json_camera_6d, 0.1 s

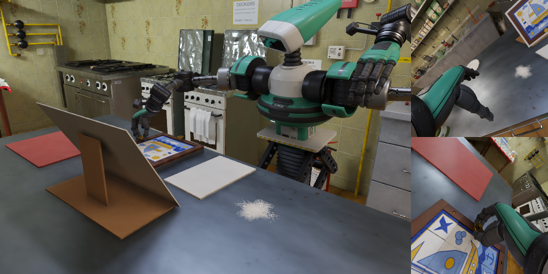R -260 0 1257, -1 94 35, -79 -22 57, 17, tips 14 32 123, 24 63 125, 7 64 125, -11 43 56, -22 41 51. L 376 -96 737, -10 97 22, 68 -10 72, 96, tips 15 12 123, 21 -106 124, 4 -106 125, -13 -107 122, -28 -104 102. Base. Camera 468, -1 -94 -34
{"right": {"position": [-0.260, 0.000, 1.257], "rotation": [-0.614, 0.267, -0.743, -0.789, -0.222, 0.573], "gripper": 0.017, "thumb": [0.014, 0.032, 0.123], "index": [0.024, 0.063, 0.125], "middle": [0.007, 0.064, 0.125], "ring": [-0.011, 0.043, 0.056], "little": [-0.022, 0.041, 0.051]}, "left": {"position": [0.376, -0.096, 0.737], "rotation": [-0.724, -0.223, 0.652, 0.682, -0.098, 0.724], "gripper": 0.096, "thumb": [0.015, 0.012, 0.123], "index": [0.021, -0.106, 0.124], "middle": [0.004, -0.106, 0.125], "ring": [-0.013, -0.107, 0.122], "little": [-0.028, -0.104, 0.102]}, "base": [0.000, 0.000, 0.000]}

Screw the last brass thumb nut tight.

{"right": {"position": [-0.259, -0.001, 1.256], "rotation": [-0.603, 0.271, -0.750, -0.798, -0.219, 0.562], "gripper": 0.002, "thumb": [0.017, 0.048, 0.117], "index": [0.022, 0.055, 0.122], "middle": [0.006, 0.055, 0.121], "ring": [-0.011, 0.044, 0.055], "little": [-0.021, 0.041, 0.051]}, "left": {"position": [0.376, -0.096, 0.737], "rotation": [-0.725, -0.223, 0.652, 0.682, -0.098, 0.725], "gripper": 0.096, "thumb": [0.015, 0.012, 0.123], "index": [0.021, -0.106, 0.124], "middle": [0.004, -0.106, 0.125], "ring": [-0.013, -0.107, 0.122], "little": [-0.028, -0.104, 0.102]}, "base": [0.000, 0.000, 0.000]}
